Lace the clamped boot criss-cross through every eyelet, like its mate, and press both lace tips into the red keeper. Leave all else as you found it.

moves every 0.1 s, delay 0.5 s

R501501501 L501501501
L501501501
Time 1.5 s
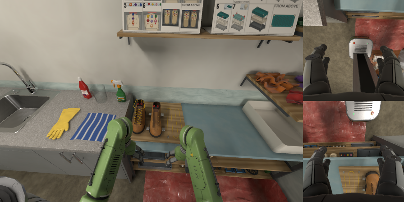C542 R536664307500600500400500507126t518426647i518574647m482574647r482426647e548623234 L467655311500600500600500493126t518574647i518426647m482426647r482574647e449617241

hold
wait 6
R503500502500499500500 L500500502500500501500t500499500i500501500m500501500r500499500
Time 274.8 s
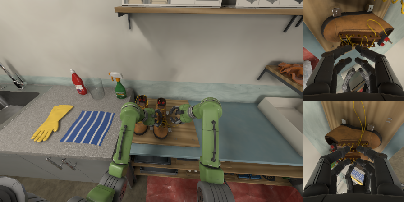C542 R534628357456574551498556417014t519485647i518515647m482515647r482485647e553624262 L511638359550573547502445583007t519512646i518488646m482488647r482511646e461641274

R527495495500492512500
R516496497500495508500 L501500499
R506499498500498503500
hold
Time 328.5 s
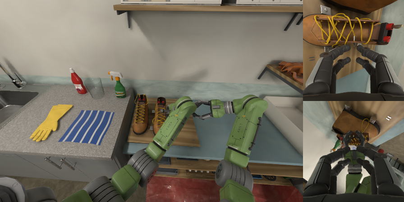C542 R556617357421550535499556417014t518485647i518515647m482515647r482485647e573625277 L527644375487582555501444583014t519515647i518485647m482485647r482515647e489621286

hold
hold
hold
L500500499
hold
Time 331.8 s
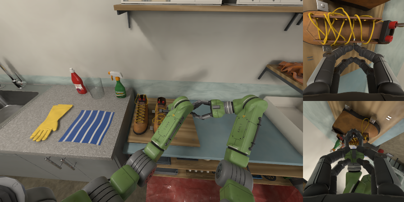C542 R556617357421550535499556417014t518485647i518515647m482515647r482485647e573625277 L529644375495583556502444583001t519508647i518491647m482495648r482506647e487622286

L500486492494501486500
L498485492493502484500
L497485492493502483500t500495498i500507497m500508496r500491496
L497486492492502483500i500509497m500509496r500490496
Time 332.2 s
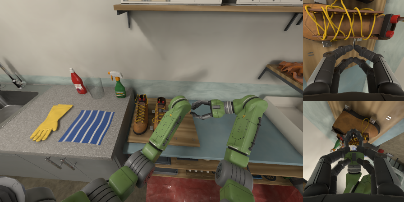C542 R556617357421550535499556417014t518485647i518515647m482515647r482485647e573625277 L531642374505583555501445583002t519508647i518491647m482494648r482506648e484623285

R499499500497500503500 L497486493492502482500t500494497i500510496m500510495r500489495
R496496501492499508500 L496486494492502482500t500493497m500511495
R494493502489499511500 L494487495492502482500t500492496i500511495m500512494r500488494
R494493502487499512500 L493488496492502483500
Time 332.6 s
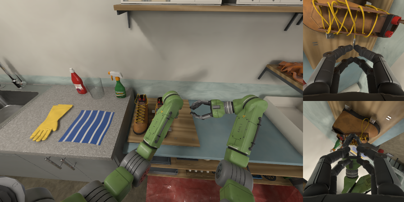C542 R556617357421550535499556417014t518485647i518515647m482515647r482485647e573625277 L530636371523585548492453588001t519508647i518491647m482494648r482506648e479623286

R493493501487499513500 L493490496492502483500
R493493501488500513500 L493490496493502482500t500493497
R493492502488500513500 L492490496493502482500
R493493502487499513500 L492490497493502483500
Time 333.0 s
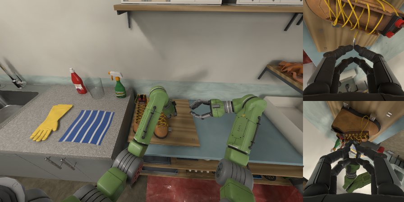C542 R555616357417546531495550413014t518485647i518515647m482515647r482485647e574623279 L529630368546581537483466593001t519508647i518491647m482495647r482506647e472624288

R493493501487499513500 L492491497492502483500t500494497i500509496m500511495r500489495
R493493501487499513500 L492491497492502482500t500495498m500510496r500490496
R493494501487499513500 L493490497493502482500t500494497m500511495r500489495
R493493501488499513500 L493490497493502483500t500493497i500510496r500488495
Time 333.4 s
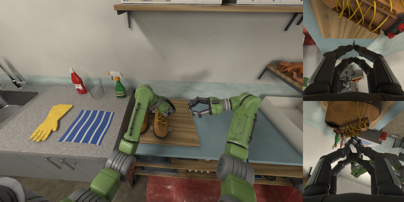C542 R551612358409535523488531406014t518485647i518515647m482515647r482485647e574620282 L526625366567569528479482596001t519508647i518491647m482495647r482506647e464625288

R492493501488500513500 L493491497493502483500i500511495m500512494r500488494
R491495501487500513500 L493491497493502482500
R488497501487499513500 L493491496493502482500
R485498500488499513500 L493491496492502483500
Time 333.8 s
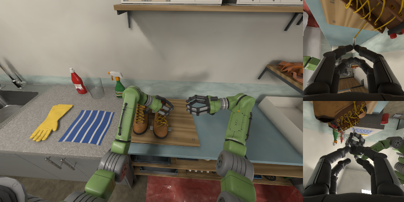C542 R547609359403521516486509401014t518485647i518515647m482515647r482485647e574618284 L523620365583553519479499598001t519508647i518491647m482495647r482506647e458627288

R483500499488499512500 L493491496492502483500
R481502498490500511500 L494491496493502482500t499494497i500509496m500511495r500489495
R480504497492500509500 L494491496493501482500t499494498i500508497m500510496r500490496
R480506496493500508500 L494491496493501482500t500496498i500505498m500507497r500493497
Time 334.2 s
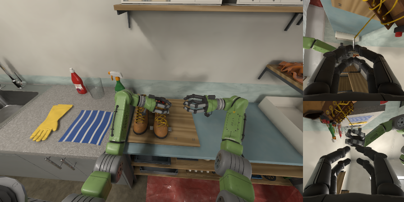C542 R543606360401504513487488402014t518485647i518515647m482515647r482485647e572620285 L520615364594531512483514598001t519508647i518492646m482495647r482506647e453629287

R481507497493500507500 L494491496493502483500i500506498m500508497
R482506497494499507500 L494491496493502483500t500495498i500507497m500509496r500491496
R487505498495499505500 L496493497495501486500t500496499i500506498m500507497r500493497
R494503498 L498497498
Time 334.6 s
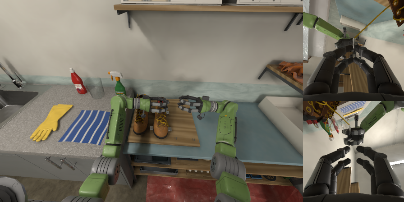C542 R535605360401489512491470405014t518485647i518515647m482515647r482485647e567624282 L517611363599507507491529595001t519508647i518492646m482495647r482506647e451632285

hold
L502500499500501500500
hold
L501501499500500500500
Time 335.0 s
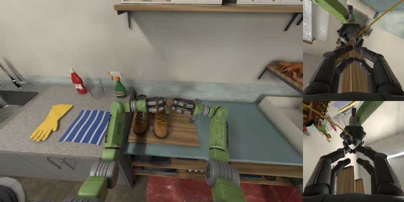C542 R526608360403480513496460409014t518485647i518515647m482515647r482485647e563628279 L513606361598481506502540591001t519509647i518491647m482494647r482506647e450634283

L501501498
hold
hold
hold
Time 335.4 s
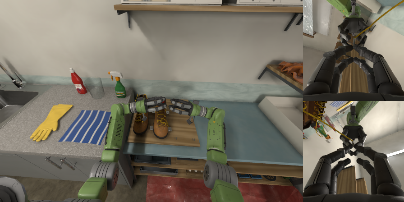C542 R525608359403480513496459409014t518485647i518515647m482515647r482485647e563628279 L513605361598480505504540591001t519509647i518491647m482494648r482506647e450634283

hold
hold
R497502499
R493503498 L501500499
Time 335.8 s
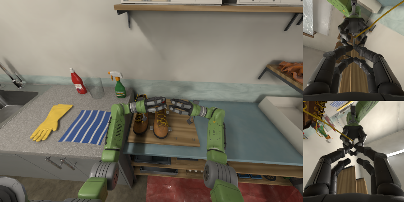C542 R525608359403480513496459409014t518485647i518515647m482515647r482485647e563628279 L513605361598480505504541591001t519509647i518491647m482494648r482506647e450634283

R492503498
R492503498
R492504498
R493504498
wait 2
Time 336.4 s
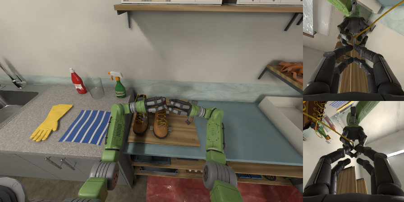C542 R523609359403480513496459409014t518485647i518515647m482515647r482485647e562629278 L513605361598480505504541591001t519509647i518491647m482494648r482506647e450634283

R501500499
hold
Rt500503500i500497500m500496500r500503500
Rt500505500i500495500m500494500r500505500
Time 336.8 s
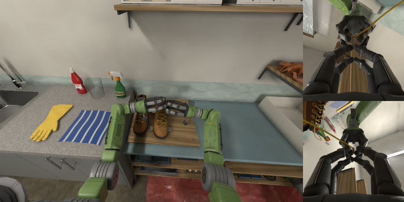C542 R520610359403480513496459409014t518485647i518515647m482515647r482485647e560630277 L513605361598480505504541591001t519509647i518491647m482494648r482506647e450634283

Rt500505500i500495500m500494500r500505500
Rt500505500i500495500m500494500r500506500
Rt500505500i500495500m500494500r500506500
Rt500501500i500497500m500494500r500506500
Ri500499499m500493499r500506499
Rm500493499r500507499
Rt500504499i500495498m500495498r500505498
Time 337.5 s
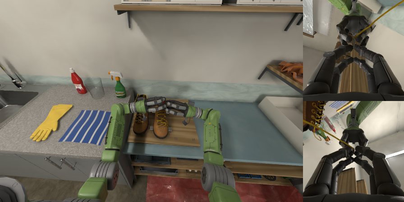C542 R520610359403480513496459409004t518490647i518510647m482509647r482490647e560630277 L513605361598480505504541591001t519509647i518491647m482494648r482506647e450634283

Rt500507497i500490496m500490495r500510495
Rt500508497i500488496m500489494r500511494
Rm500489494
hold
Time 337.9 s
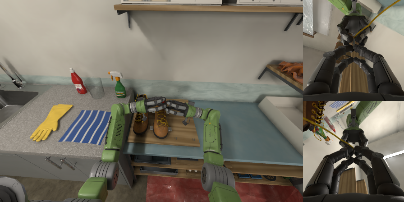C542 R520610359403480513496459409003t518491647i518510647m482506648r482493648e560630277 L513605361598480505504541591001t519509647i518491647m482494648r482506647e450634283

hold
Lt500498499i501503499m500504499r500496499
Lt500499500i500500501m500501500r500499500
Lt500501500i500499500m500499500r500501500
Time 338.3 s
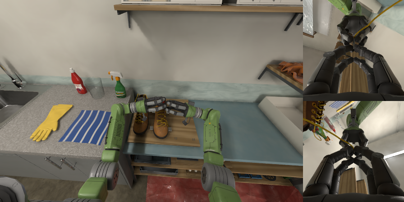C542 R520610359403480513496459409001t518492647i518509647m482505648r482494647e560630277 L513605361598480505504541591001t519509647i518491647m482494648r482506647e450634283

Lt500502500i500498500m500498500r500502500
Lt500503499i500498499m500498499r500502499
Li500497499m500497499r500503499
Lt500505499i500494499m500491499r500508499
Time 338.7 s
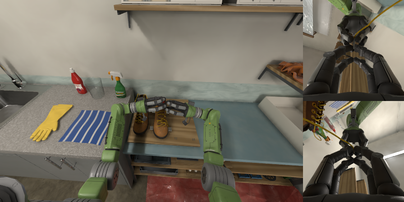C542 R520610359403480513496459409001t518492647i518509647m482505647r482494647e560630277 L513605361598480505504541591002t519509647i518490647m482494648r482507648e450634283

Lt500504500i500496500m500493500r500507500
Lt500502500i500498500m500495500r500505500
Lr500501500
hold
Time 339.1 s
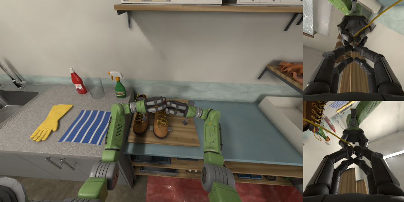C542 R520610359403480513496459409001t518492647i518508647m482505647r482494647e560630277 L513605361598480505504541591008t519512647i518488647m482491647r482510647e450634283

hold
R507492502500503499500t500511495i500484493m500484492r500515493 L492503498
R514482506500505498500t500516492i500477488m500477487r500522488 L482507497501500501500
R520473509500507497500r500523488 L476508497506499505500
R524466512499509496500m500477487 L474507498511499509500
R526464514499510495500 L477505500513499511500
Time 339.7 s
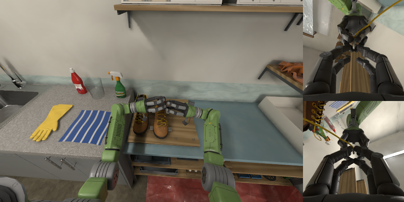C542 R520610359403480513496459409001t518492647i518508647m482505647r482494647e560630277 L513605361598480505504541591014t519515647i518485647m482485647r482515647e450634283

R527463514499510495500 L480505501514499512500
R527463513499509495500 L481504501515499513500
R526463513499510495500 L481504501515499513500
R526463513499510495500 L481503501515499513500
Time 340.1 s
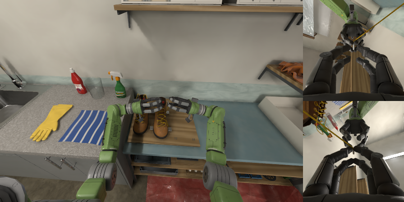C542 R526602363404484521488459410000t518492647i518508647m482505647r482495647e563626278 L505608361599484505501535594014t519515647i518485647m482485647r482515647e447634282

R526463513499510496500 L482504500515499513500
R526463513500510496500 L482504500515499513500
R526465514499510495500 L482504500515499512500
R523469512499508496500 L481504501515499512500
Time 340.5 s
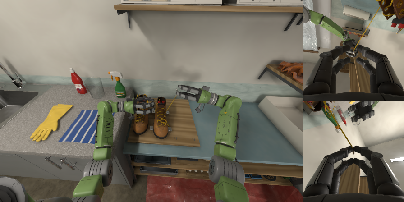C542 R537586369406492534472459413000t518492647i518508647m482505647r482495647e569619283 L495610362600500505495514599014t519515647i518485647m482485647r482515647e443632285

R520473509500507497500 L482504501514499513500
R516478508500505498500 L482504500515498513500
R513482506500503499500 L482504500515498512500
R511486504500502499500 L481504500515499512500
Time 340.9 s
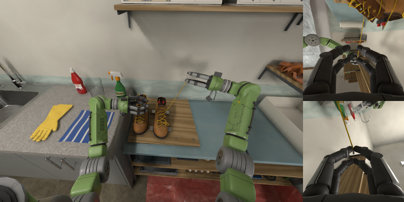C542 R548570376412499547457461419000t518492647i518508647m482505647r482495647e575609288 L487613362598517509493491599014t519515647i518485647m482485647r482515647e440630286

R510489503500502499500 L482504500514499513500
R508491503 L483505500514499512500
R507492503500502500500 L484504500513499511500
R507493502 L491503499508499507500
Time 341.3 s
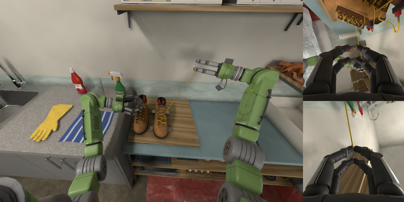C542 R555559381416503554449462423000t518492647i518508647m482505647r482495647e579601291 L478615363593532517494468594014t519515647i518485647m482485647r482515647e437630286

R507493502 L498501499
R505495501 L501500499
hold
hold
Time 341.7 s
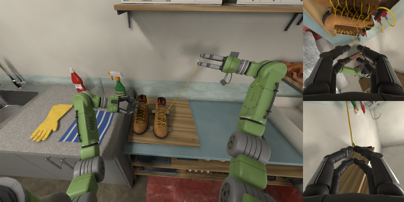C542 R559555383417504556447462424000t518492647i518508647m482505647r482495647e581597293 L470617364587543526500448585014t519515647i518485647m482485647r482515647e435630285

hold
hold
hold
R499512499501499495500t500514493i500480489m500479488r500520489
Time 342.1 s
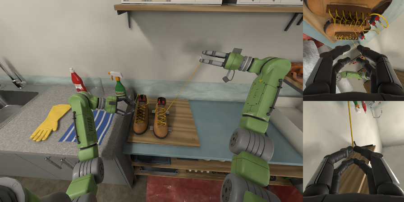C542 R561552384418504557446462425000t518492647i518508647m482505647r482495647e582594294 L468618365585545529501444583014t519515647i518485647m482485647r482515647e435631284

R495523500503498489500t500513494i500481491m500480490r500519491
R491532500504497486500i500482491m500481490r500518491
R489536500505496484500t500512495i500483492m500482491r500517492
R489539500505496482500i500484492m500483491
R490539500505496482500t500511495m500483492r500516492
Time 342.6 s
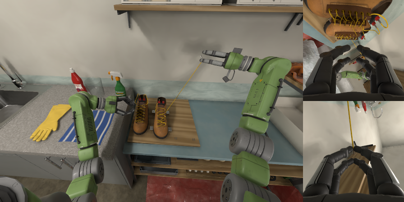C542 R560554384418506556445464424000t518492647i518508647m482505647r482495647e582595294 L468618365585545529501444583014t519515647i518485647m482485647r482515647e435631284

R489538499505496482500i500484493
R489539499505496482500i500485493m500484492r500515492
R489539500505496482500
R489539500504496482500
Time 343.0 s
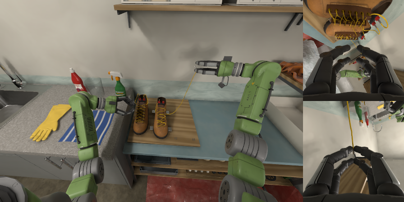C542 R555569384418522553443483420000t518492647i518508647m482505647r482494647e579599294 L468618365585545529501444583014t519515647i518485647m482485647r482515647e435631284

R489539500504496482500
R488538500505496482500
R487538498505496482500
R486536497505496482500
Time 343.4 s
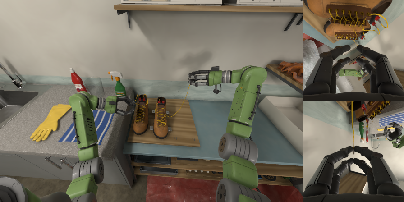C542 R550586385423539551446504416000t518492647i518508647m482505647r482494647e574605294 L468618365585545529501444583014t519515647i518485647m482485647r482515647e435631284

R483535495505496482500
R480533493505497482500
R477531490505497482500
R475530488505496482500
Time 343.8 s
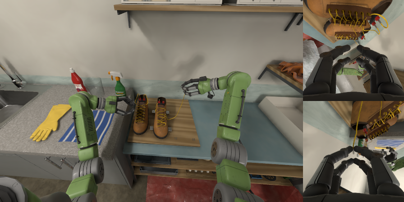C542 R545603385433555550455523414000t518492647i518508647m482505647r482494647e568611292 L468618365585545529501444583014t519515647i518485647m482485647r482515647e435631284

R474528487505496482500
R473527486505496483500
R471524487505496484500
R470521489504497485500
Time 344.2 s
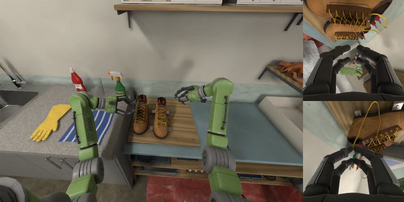C542 R537618383447567551468540414000t518492647i518508647m482505647r482494647e559620288 L468618365585545529501444583014t519515647i518485647m482485647r482515647e435631284

R471514493503498489500
R473509497502498493500
R478509500501499495500
R484510502501499497500
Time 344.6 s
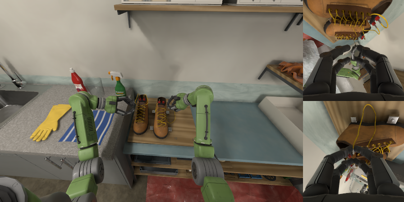C542 R525630378462575554485552416000t518492647i518508647m482505647r482494647e549628281 L468618365585545529501444583014t519515647i518485647m482485647r482515647e436631284

R492512503
R498513504
R501508502
R502503500
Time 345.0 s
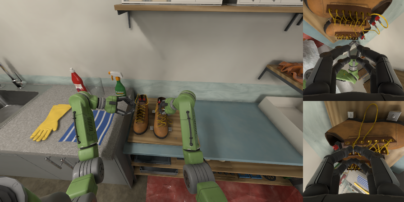C542 R514635377471578555494556417000t518492647i518508647m482505647r482494647e542630279 L468618365585545529501444583014t519515647i518485647m482485647r482515647e436631284

hold
hold
hold
hold
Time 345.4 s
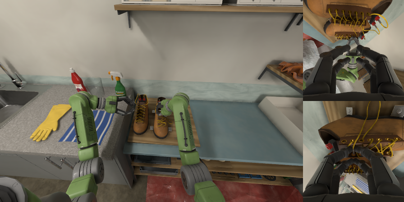C542 R511639378471578555495556418000t518492647i518508647m482505647r482494647e541631279 L468618365585545529501444583014t519515647i518485647m482485647r482515647e436631284

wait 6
R499500499
R496500500500499501500
R495501500500498502500
R495501500500498503500
R496502500
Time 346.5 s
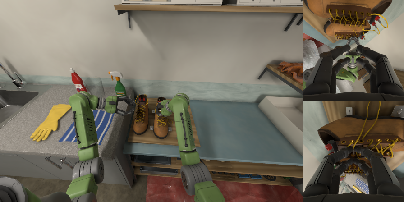C542 R512639378471578555495557418000t518492647i518508647m482505647r482494647e541631279 L468618365585545529501444583014t519515647i518485647m482485647r482515647e436631284

R496502500
R495502499
R496502499
R498502500
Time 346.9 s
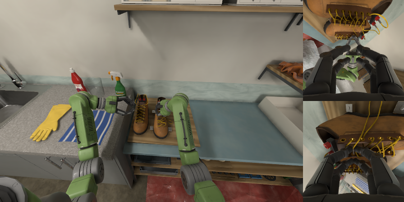C542 R509640379468578555496556417000t518492647i518508647m482505647r482494647e541631279 L468618365585545529501444583014t519515647i518485647m482485647r482515647e436631284

hold
hold
Rt500510495m500485492r500514493
Rt500506496i500490495m500490494r500509495
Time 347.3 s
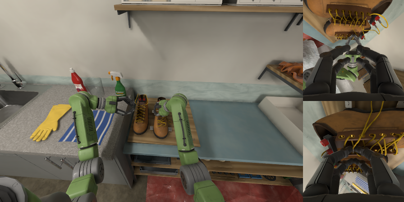C542 R507640379468577555495556417000t518492647i518508647m482505647r482494647e540631279 L468618365585545529501444583014t519515647i518485647m482485647r482515647e436631284

Rt500499499i500500498m500502498r500499498
Rt500494500i500506500m500509500r500492500
Rt500494500i500507500m500509500r500492500
Rt500494500i500508501r500493501
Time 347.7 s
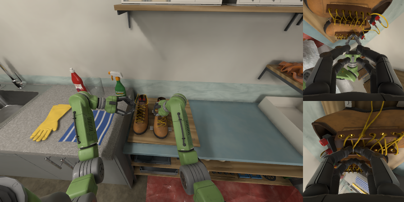C542 R507641379468577555495556417000t518492647i518508647m482505647r482494647e540631279 L468618365585545529501444583014t519515647i518485647m482485647r482515647e436631284

Rt500498500i500507501
Ri500506501
Ri500505501m500501500
hold
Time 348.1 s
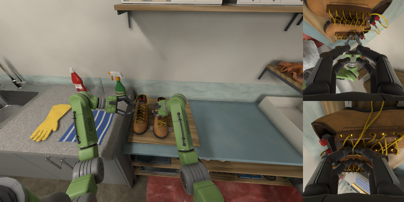C542 R507641379468577554495556417008t518487647i518511646m482511646r482489646e540631279 L468618365585545529501444583014t519515647i518485647m482485647r482515647e436631284

hold
R502498497i500502501
R502495495
R501491493500502497500i500501501
R500489492500504493500
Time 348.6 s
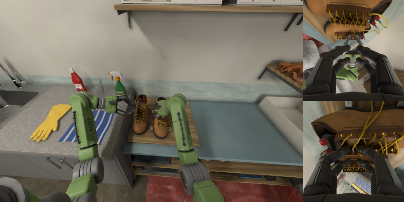C542 R507641379468577555495556417016t518485647i518517646m482515646r482485647e540631279 L468618365585545529501444583014t519515647i518485647m482485647r482515647e436631284

R497489492500507489500i500498500
R494492493499509486500i500497499
R491496496499510485500
R488500498500510484500
R487502500500509484500
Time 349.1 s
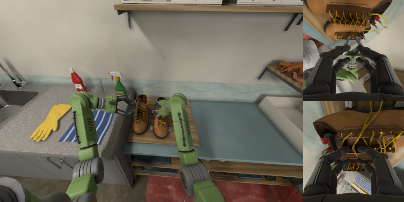C542 R507638377471578555496556418017t518485647i518518647m482515646r482485647e538630279 L468618365585545529501444583014t519515647i518485647m482485647r482515647e436631284

R488503500499509485500
R490506502500508487500
R493509505500506490500
R498512507500503494500
